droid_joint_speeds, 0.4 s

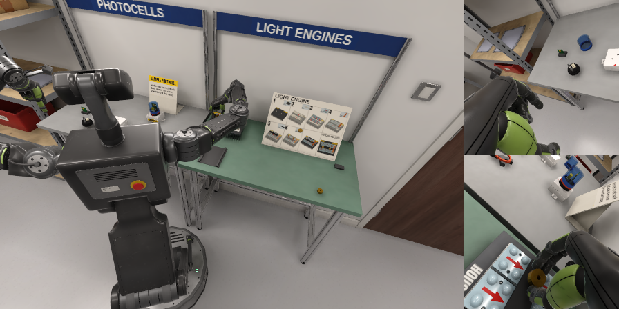R joints 78 54 -76 46 119 -82 -81, 549 -430 84, 0 0 -100, 37 93 0, 22, tips 15 27 125, 24 65 126, 7 65 125, -10 40 66, -22 39 60. L joints 144 74 -104 124 89 -98 63, 381 331 333, -1 0 -100, -95 -32 1, 36, tips 15 -12 124, 15 -82 125, 6 -43 74, -10 -40 66, -22 -39 59. Torso joints 428. Base. Camera -562 -219 870, 68 -20 -70, -23 -97 5

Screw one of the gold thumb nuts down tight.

[-0.04, 0.47, -0.16, 0.90, -0.21, 0.89, 1.31, 0.94, 0.001, 0.011, -0.004, -0.002, -0.008, -0.002, 0.000, -0.009, -0.002, 0.000, 0.000, -0.007, 0.002, 0.000, -0.008, 0.00, 0.00, 0.00, 0.00, 0.00, 0.00, 0.00, 0.62, 0.000, 0.000, 0.000, 0.000, 0.000, 0.000, 0.000, 0.000, 0.000, 0.000, 0.000, 0.000, 0.000, 0.000, 0.000, 0.000, 0.000, 0.000, -0.002]
